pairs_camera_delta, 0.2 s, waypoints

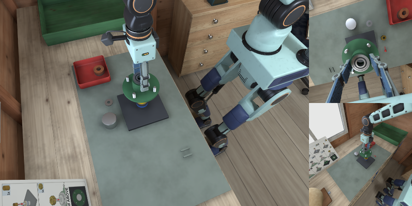R -45 -81 664, -3 53 85, -36 -80 48, 57. Base. Camera 748, 3 -52 -85

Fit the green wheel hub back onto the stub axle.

position x=+0 y=-1 z=+21 rotation rx=+0.1 ry=-0.1 rz=+0.0 grip=-13 | base forward=+0 left=+0 turn_left=+0.0
